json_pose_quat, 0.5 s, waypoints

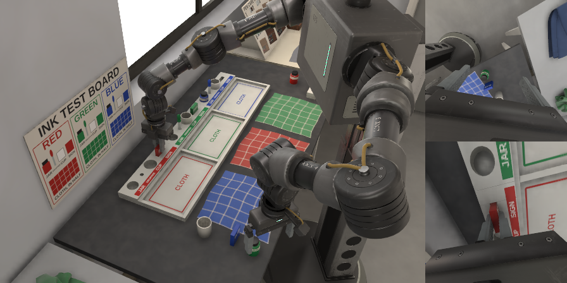R 620 -178 52, 0 0 -100, -86 51 0, 13. L 328 401 222, 0 0 -100, 94 33 0, 110. Base. Camera 535 998 1075, -8 -76 -65, -100 10 0
{"right": {"position": [0.620, -0.178, 0.052], "rotation": [0.002, 0.496, -0.868, 0.001], "gripper": 0.013}, "left": {"position": [0.328, 0.401, 0.222], "rotation": [0.001, 0.578, 0.816, -0.001], "gripper": 0.110}, "base": [0.000, 0.000, 0.000]}

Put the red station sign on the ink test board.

{"right": {"position": [0.620, -0.178, 0.048], "gripper": 0.010}}
